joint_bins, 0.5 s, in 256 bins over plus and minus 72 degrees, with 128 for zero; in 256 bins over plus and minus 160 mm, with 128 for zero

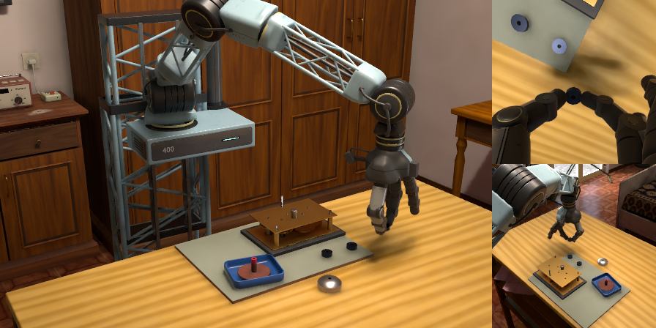R joints 9 52 42 77 -35 64 -80, 828 213 88, 0 1 -100, -45 89 1, 18, tips 0 -23 176, 30 99 174, 0 19 177, -30 100 174. Torso joints 468. Camera 1800 -636 699, -83 43 -35, 46 89 -1

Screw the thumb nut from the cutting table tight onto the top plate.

151 123 152 156 113 124 54 6 128 128 128 128 125 129 128 128 128 128 128 128 128
